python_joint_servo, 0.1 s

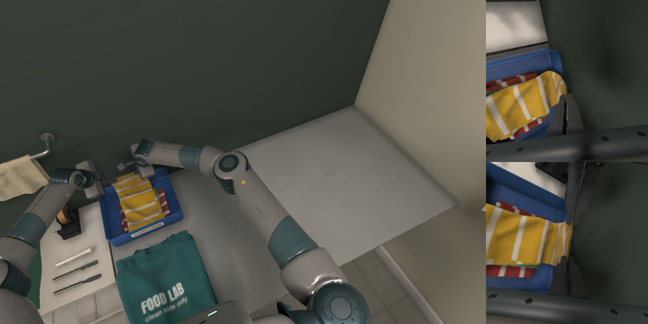R joints 86 0 -103 45 -93 44 -45, 881 84 159, 47 31 -83, 87 0 50, 4. L joints 81 29 -89 62 -96 49 -62, 881 184 158, 47 -31 -83, 87 0 49, 4. Torso joints 787. Base. Camera 46 -52 1119, 56 -23 -79, -42 -91 -4
right.servo_j([1.501, 0.000, -1.799, 0.792, -1.631, 0.774, -0.782])
right.gripper.move(0.004)
left.servo_j([1.408, 0.503, -1.546, 1.077, -1.674, 0.858, -1.073])
left.gripper.move(0.004)
torso.move(0.787)
base.move(0.000, 0.000, 0.000)

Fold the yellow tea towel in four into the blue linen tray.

right.servo_j([1.486, 0.019, -1.815, 0.849, -1.643, 0.776, -0.733])
right.gripper.move(0.000)
left.servo_j([1.398, 0.525, -1.586, 1.129, -1.674, 0.839, -1.031])
left.gripper.move(0.000)
